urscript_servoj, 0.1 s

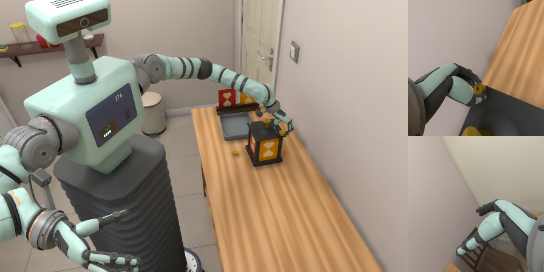R joints 3 77 25 127 -132 56 -86, 446 -341 581, 61 74 -27, 77 -63 1, 81, tips 13 -10 103, 18 89 104, 3 90 105. L joints 13 68 -22 81 73 -51 32, 463 528 175, -1 0 -100, -99 -17 1, 21, tips 13 -24 104, 20 -58 105, 5 -57 105. Torso joints 427. Base. Camera 709 -501 1008, -41 65 -63, 87 49 -6
servoj([0.0485, 1.3395, 0.4321, 2.2120, -2.2959, 0.9687, -1.5017]) # right
rq_move(0) # right
set_thumb([0.013, -0.010, 0.103]) # right
set_index([0.018, 0.089, 0.104]) # right
set_middle([0.003, 0.090, 0.105]) # right
servoj([0.2349, 1.1872, -0.3800, 1.4067, 1.2730, -0.8957, 0.5503]) # left
rq_move(188) # left
set_thumb([0.013, -0.024, 0.104]) # left
set_index([0.020, -0.058, 0.105]) # left
set_middle([0.005, -0.057, 0.105]) # left
set_torso([0.427])
set_base([0.000, 0.000, 0.0000])

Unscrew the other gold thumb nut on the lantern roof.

servoj([0.0498, 1.3401, 0.4304, 2.2112, -2.2961, 0.9684, -1.5013]) # right
servoj([0.2436, 1.1391, -0.3710, 1.4802, 1.0075, -1.1072, 1.1389]) # left
rq_move(235) # left
set_thumb([0.014, -0.038, 0.099]) # left
set_index([0.019, -0.050, 0.103]) # left
set_middle([0.005, -0.051, 0.103]) # left
